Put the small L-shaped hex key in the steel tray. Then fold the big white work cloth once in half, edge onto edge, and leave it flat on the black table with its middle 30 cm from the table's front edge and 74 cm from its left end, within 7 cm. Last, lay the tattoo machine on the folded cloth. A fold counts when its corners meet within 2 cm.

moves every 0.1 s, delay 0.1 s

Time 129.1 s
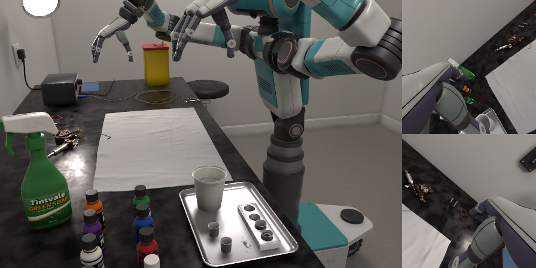C522 R426555548500600500403500477093t515490622i521603619m504605623r487605619l472601598e466540628 L501531433500600500597500522093t515510622i521397619m504395623r487394619l472398598e592529433

hold
Lm500501500
Li498500500m500515501r500508502l500502501
Li496500500m500539494r500536501l501519507
Li495500500m501558477r501558485l504543503
Lm502551466r503561465l509560482
Lm502530470r504539462l509549468
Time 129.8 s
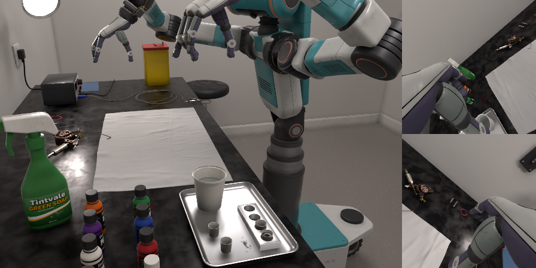C522 R426555548500600500403500477093t515490622i521603619m504605623r487605619l472601598e466540628 L501531433500600500597500523075t515510622i517397619m505444611r487441615l474429605e592529433

Li499500500r503517472l507526470
Lm501503493r501504487l503508483
Lr500501494
L500502501500501500500t500496500i500503501r500500497
L500506502500503500500t500492500i500506502l501500499
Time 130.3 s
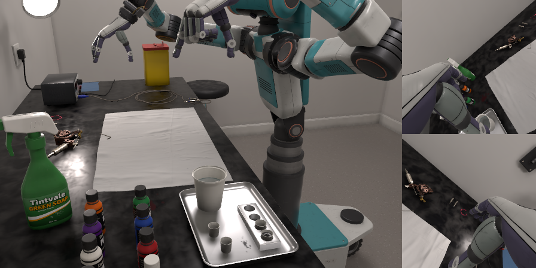C522 R426555548500600500403500477093t515490622i521603619m504605623r487605619l472601598e466540628 L501531433500600500597500522065t515510622i516397619m506463587r491468580l481468572e592529433

L500513505500508499500t500490500i500509503
R501499500 L501521507500512499500t500490500i499510503
L499527510500515499500t500490496i499510497
L496529513500517499500t500489489i500511491
L494528515499518498500t500490487i501511485
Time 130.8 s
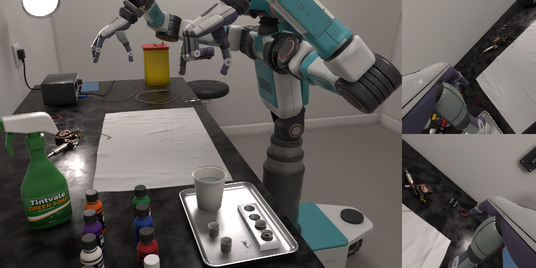C522 R426556547500600500403500477093t515490622i521603619m504605623r487605619l472601598e466540628 L500542437501600500600499502042t515495620i515411621m507463587r491468579l482468571e585545429

L492528516499518498500t501491489i502510487
L490526517500517498500t501491493i501510492
L487525518500517498500t501491495i501510497
L487522518500518499500t501490497i501509499
L487518516500518499500t501490498i501509499
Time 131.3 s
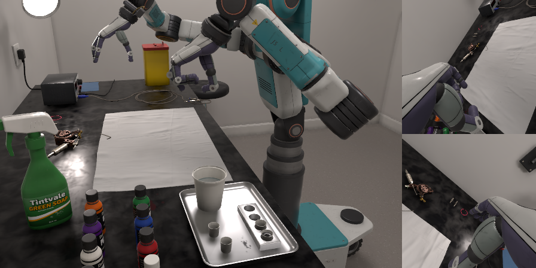C522 R426555548500600500403500477093t515490622i521603619m504605623r487605619l472601598e466540628 L494557446504600498595495468019t517479606i517428606m507463587r491468579l482468571e576560429

L488514513500518499500t501489499
L490510512500518500500i501505499
L490508511500517501500t500494499i501505499
L490508510499517500500t500503499i501505498m500501499r500501498l501500499
L490508511499518500500t501492495i503515492m500502496r500501496l501501497e479507504
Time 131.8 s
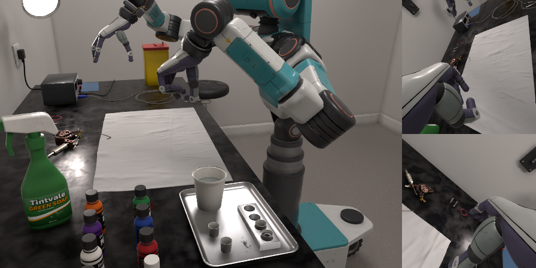C522 R426555548500600500403500477093t515490622i521603619m504605623r487605619l472601598e466540628 L488564453504600496578494438001t517467604i518437605m507463587r491468579l482468571e566565430

L489508512500518500500t500503500i500501500m500500501r500500499l501500500e482501503
L489507512500518500500t500499501i499497502l500500501e484498502
L489507511500517500500m500499502e483499503
L488507512500517500500t500499501e481498504
L488507512499518501500e482497504
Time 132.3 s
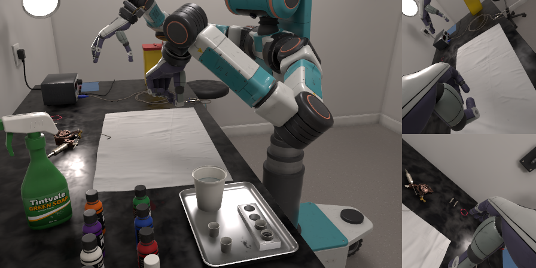C522 R426555548500600500403500477093t515490622i521603619m504605623r487605619l472601598e466540628 L481569460502600494549494413000t518466604i519439604m507464587r491468578l482468570e553566432

L487507512499518501500e480497505
L486506513500518500500e478496506
L486505513500517500500e479495506
L486505513499517500500e478495507
L486506514499518500500e477494508
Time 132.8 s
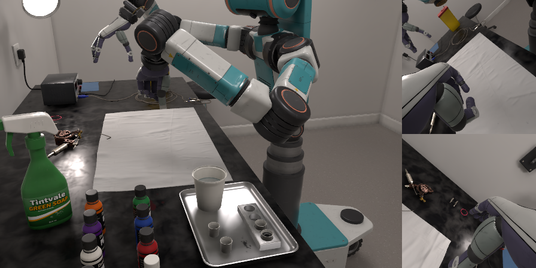C522 R426556548500600500403500477093t515490622i521603619m504605623r487605619l472601598e466540628 L473572466500600493520493402000t518466604i519439604m507464587r491468578l482468570e543565434

L485505514500518500500e478493509
L484504513500517500500e478492510
L484504514500517500500e476491512
L484505515499518500500e476491513
L483505514499518501500e477490513
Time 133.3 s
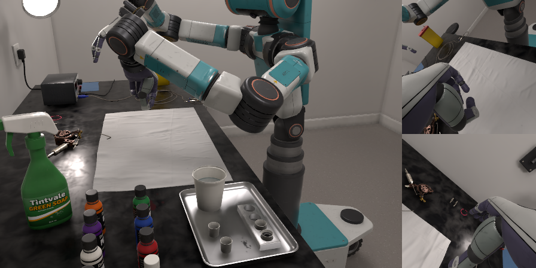C522 R426555547500600500403500477093t515490622i521603619m504605623r487605619l472601598e466539628 L464575474498600493486492401000t518466604i519439604m507464587r491468578l482468570e530560440

L483504514500518501500e477489514
L484504514500517500500e477488516
L484504514499517500500e478487517
L484504514499518501500e477486518
L483505515499518500500e479487520
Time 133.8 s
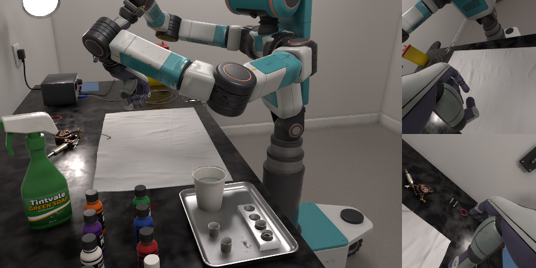C522 R426555548500600500403500477093t515490622i521603619m504605623r487605619l472601598e466539628 L455578482495600493453491412000t518466604i519439604m507464587r491468578l482468570e517554448

L483504515499517500500e477489523
L483504514500518501500e479487523
L483504514500518501500e480483524
L484504514499518500500e480480527
L484504515499518500500e481479530
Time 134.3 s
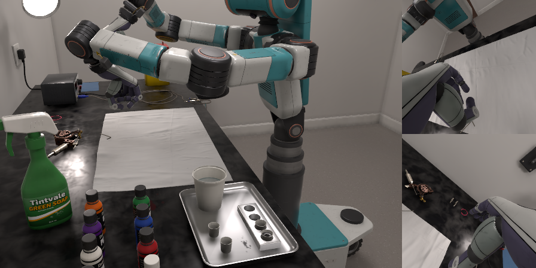C522 R426556547500600500403500477093t515490622i521603619m504605623r487605619l472601598e466540628 L445581489492600495426491434000t518466604i519439604m507464587r491468578l482468570e504546461

L484505514500517501500e483481530
L484505513500517501500e484483533
L486506512499518500500e486486535
L487508511499518500500e486491536
L489510510499516501500e489495530
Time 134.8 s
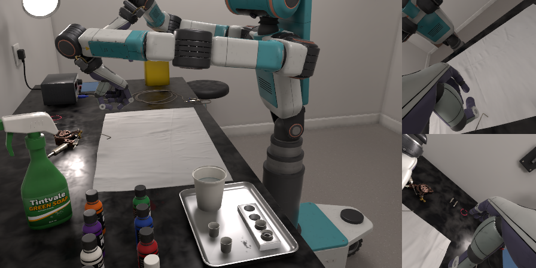C522 R426556548500600500403500477093t515490622i521603619m504605623r487605619l472601598e466540628 L435585497491600497406491466000t518466604i519439604m507464587r491468578l482468570e493536483

L490511509500514501500e491500527
L491517507500509500500e493508525
L492525507
L495525505
L498519502
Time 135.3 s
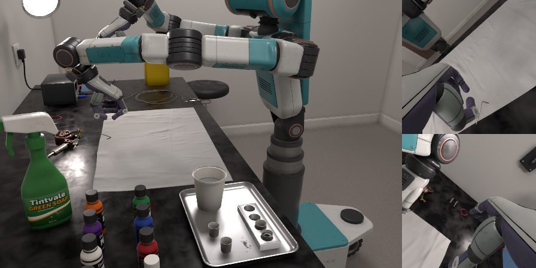C522 R426556548500600500403500477093t515490622i521603619m504605623r487605619l472601598e466540628 L431594501491600498403490479000t518466604i519439604m507464587r491468578l482468570e488539494

L500510500
L500504500
L500500500
hold
hold
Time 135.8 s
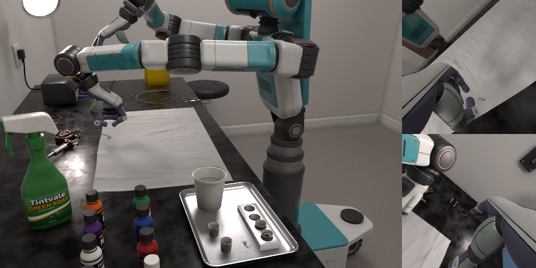C522 R426555548500600500403500477093t515490622i521603619m504605623r487605619l472601598e466540628 L430599501490600498403490479000t518466604i519439604m507464587r491468578l482468570e488543495

hold
hold
L501498500
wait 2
L500501500
L500504500
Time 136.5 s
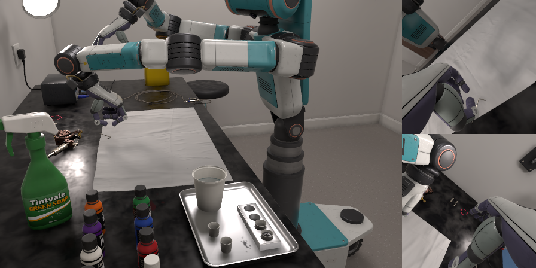C522 R426556548500600500403500477093t515490622i521603619m504605623r487605619l472601598e466540628 L430598501490599498403490479000t518466604i519439604m507464587r491468578l482468570e488543495

L500509500
L500514499500500501500
L500516499
L500514499
L500510500
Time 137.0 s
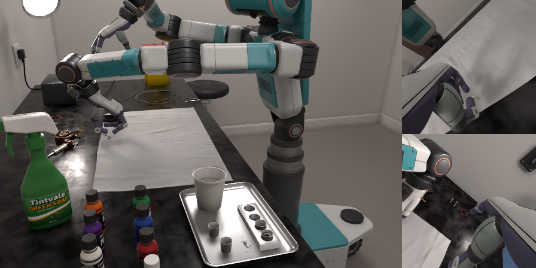C522 R426556547500600500403500477093t515490622i521603619m504605623r487605619l472601598e466540628 L430605501490599498403489479000t518466604i519439604m507464587r491468578l482468570e488546494

L500507500
L500506500
L500504500
hold
Li499498502
Li499497503
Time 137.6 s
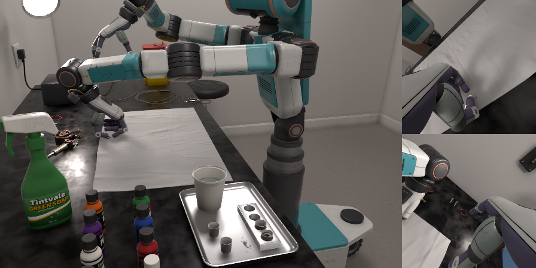C522 R426555548500600500403500477093t515490622i521603619m504605623r487605619l472601598e466540628 L430608501490599498403489479000t518466604i519440603m507464587r491468578l482468570e488548495

hold
L500502500i499496503
L500501500t500498500i500499502
Lt500495500i500503501
hold
Lt500496500i500503500
Li501504500
Lt500498500
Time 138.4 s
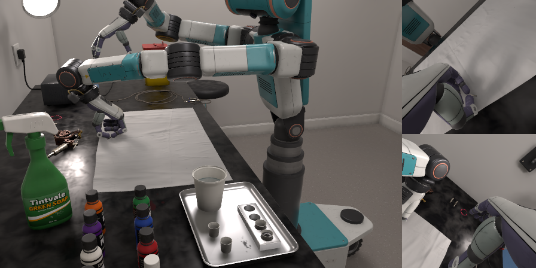C522 R426555548500600500403500477093t515490622i521603619m504605623r487605619l472601598e466540628 L430608501490599498403489479000t518461604i519444603m507464587r491468578l482468570e488548495

Lt500498500i501504500
Lt500498500i500504499
Lt500497500i499500500
Lt500502500i500501499
Lt501499499i501503498m500501499r500501499l501500499
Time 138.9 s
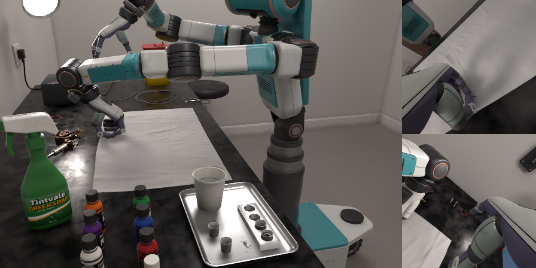C522 R426555548500600500403500477093t515490622i521603619m504605623r487605619l472601598e466540628 L430608501489599498403489479000t517459604i520447603m507464587r491468578l482468570e488548495

Lt500498498i501505497m500502496r500501496l502501496
hold
Lm500502496r500501496l502501496
Li501503498m500502496r500501496l501501496
L500498500t500499500m500502496r500501496l501500497
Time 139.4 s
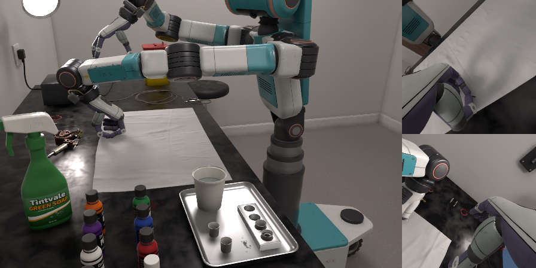C522 R426555548500600500403500477093t515490622i521603619m504605623r487605619l472601598e466540628 L430608501490599498403489479000t517460603i520448602m507466582r492469574l483469565e488548495

L500496500m500501497r500501496
L501492500t500498499m500500498r500500496l500499500
L501489500r500500498
L501486500i500502499m500499499
R502499500 L502482500
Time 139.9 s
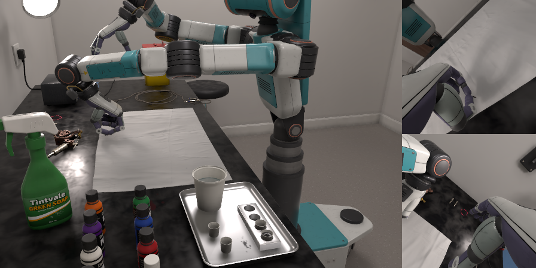C522 R426556547500600500403500477093t515490622i521603619m504605623r487605619l472601598e466540628 L430605500490599498403489479000t517460604i521449602m507467578r492470570l483469562e488547494

R500499501 L501478501
R499500502 L500477502
L499485502
hold
R501499500
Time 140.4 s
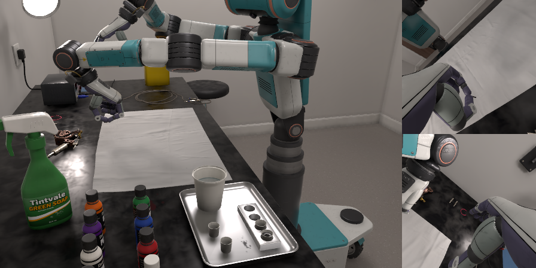C522 R426556548500600500403500478093t515490622i521603619m504605623r487605619l472601598e466540628 L430595501489599498403489479000t517460604i520449602m507466578r492470571l483469562e488542495

R501499499
R500499498
hold
hold
hold
L503498498500498500500e501495494
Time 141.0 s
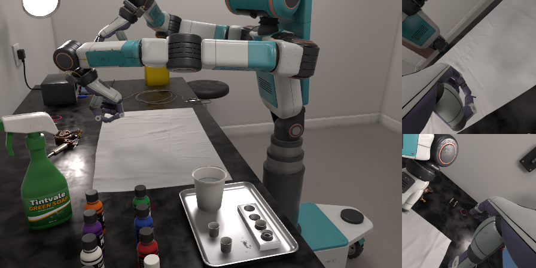C522 R426555548500600500403500477093t515490622i521603619m504605623r487605619l472601598e466540628 L430595501490599498403489479000t517460604i520449602m507466578r492470571l483469562e488542495

R501500500 L505497494500495500500e504492487
L508494488501491500500e507491477
L511493484501487500500
L514491481501484500500
L516490479500482500500
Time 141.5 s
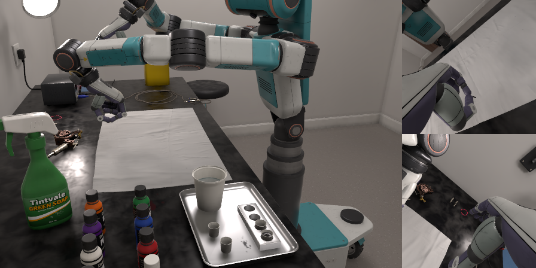C522 R426556548500600500403500477093t515490622i521603619m504605623r487605619l472601598e466540628 L433593496490599497407489466000t517460604i520449602m507466578r492470571l483469562e491538485

L516490479501481499500
L515491478501482499500e519491469
L515491478501482500500
L515491479501482500500
L515492479501482499500
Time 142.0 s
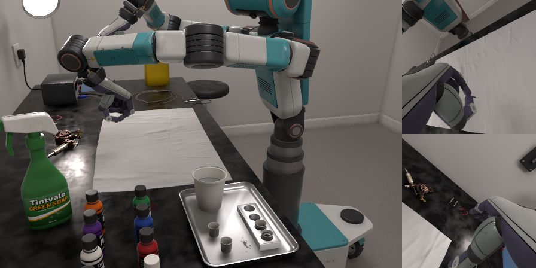C522 R426556548500600500403500477093t515490622i521603619m504605623r487605619l472601598e466540628 L442588484492600494424490436000t517460604i520449602m507466578r492470571l483469562e503533465

L515492479500482499500
L515492478500482500500
L515492478501482500500e526493477
L515493478501482499500
L515493479500482499500
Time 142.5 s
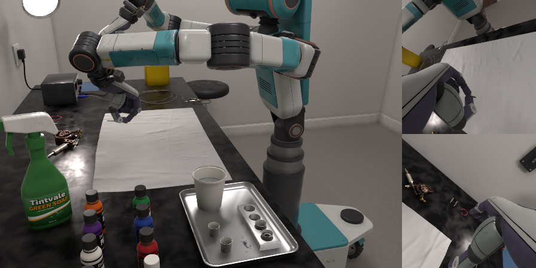C522 R426555548500600500403500477093t515490622i521603619m504605623r487605619l472601598e466540628 L450584472495600493451491413000t517460604i520449602m507466578r492470571l483469562e516530451

L515494478500482500500
L515494478501482500500
L515494479501482500500
R500499500 L515494479500482500500e527498485
L515494478500482499500e528498487
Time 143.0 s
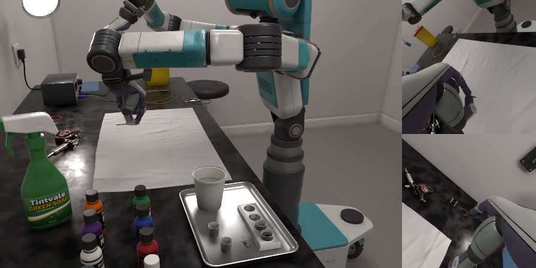C522 R426556548500600500403500477093t515490622i521603619m504605623r487605619l472601598e466540628 L459581460498600493484493402000t517460604i520449602m507466578r492470571l483469562e532530440

L516494478500482499500e528499488
L515495478500482500500
L515495479501482500500
L515495479501482500500
L515496478500482500500
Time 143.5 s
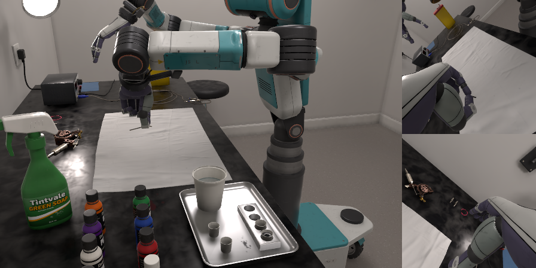C522 R426555547500600500403500477093t515490622i521603619m504605623r487605619l472601598e466540628 L467578448501600494519493402000t517460604i520449602m507466578r492470571l483469562e547531434

L515496478499482500500
L515496478499482500500
L516496479500482500500
L515496479500482500500e525506496
L515497478500482500500
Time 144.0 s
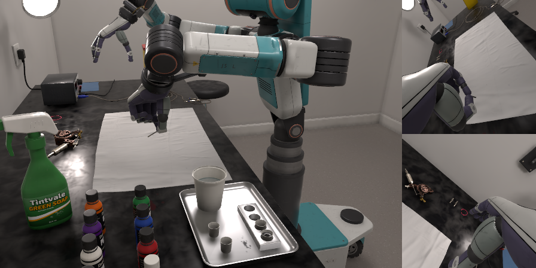C522 R426555547500600500403500477093t515490622i521603619m504605623r487605619l472601598e466540628 L476576436503600494552493415000t517460604i520449602m507466578r492470571l483469562e563535430

L515497479500482500500
L515498478500482500500
R500500500 L515497478500482500500
L515497479500482500500r500500498
L515498479500482500500m500500499
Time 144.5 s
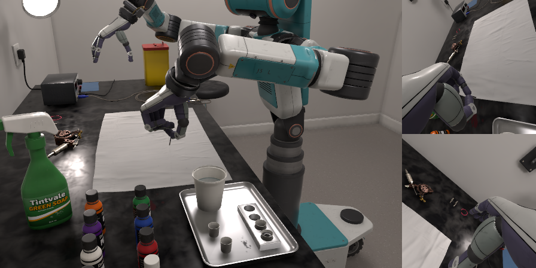C522 R426556548500600500403500478093t515490622i521603619m504605623r487605619l472601598e466540628 L484575423505600496578494438000t517460604i520449602m507466578r492470571l483469562e575541428

L515499478500482500500l501500500
R501499500 L516499478499482499500
L516499479499482499500
L515499479500482500500
L515499478500482500500
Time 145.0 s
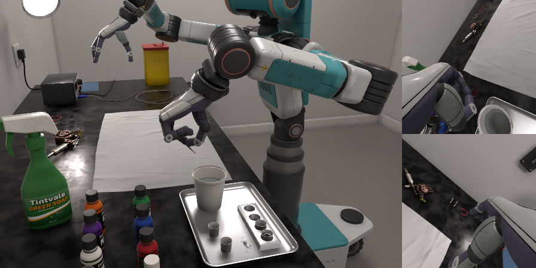C522 R426556547500600500403500477093t515490622i521603619m504605623r487605619l472601598e466540628 L493575412507600498595493469000t517460604i520449602m507466577r492470570l483469562e585548429

L515499478500482500500
L515500479500482500500
L515500479499482500500
L514500480499483500500
L513501482500485500500
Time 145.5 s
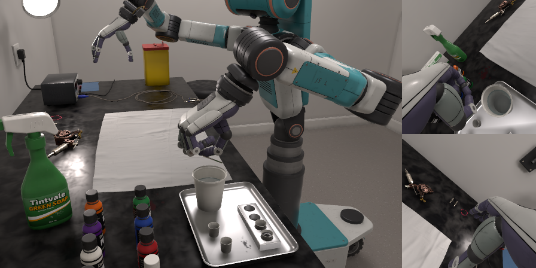C522 R426555547500600500403500477093t515490622i521603619m504605623r487605619l472601598e466540628 L502575399507600501600493504000t517460604i520449602m507466577r492470570l483469562e591554430

L509500487500489500500
L505500493500494499500
L503500497
L501500499499499500500
hold
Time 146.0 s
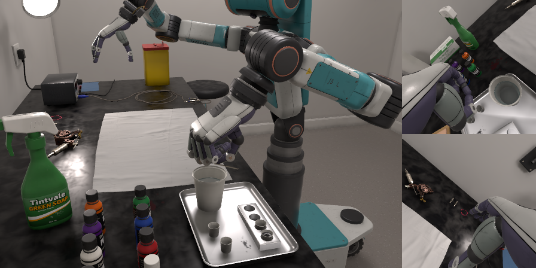C522 R426555547500600500403500477093t515490622i521603619m504605623r487605619l472601598e466540628 L506575393507600502597493522000t517460604i520449602m507466577r492470570l483469562e593555431

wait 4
L500499501
hold
hold
hold
L501505500
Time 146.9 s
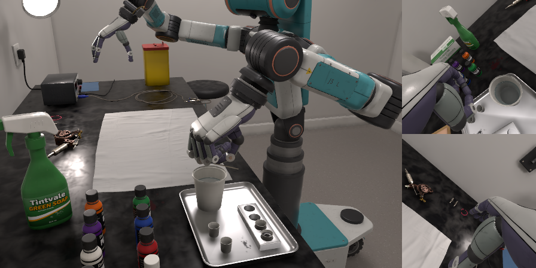C522 R426555547500600500403500477093t515490622i521603619m504605623r487605619l472601598e466540628 L506575394507600501597493522000t517460604i520449602m507466577r492470570l483469562e593555431

L501512500
L501522500
L500531501501500500500
L501537501
L501538500e508511504
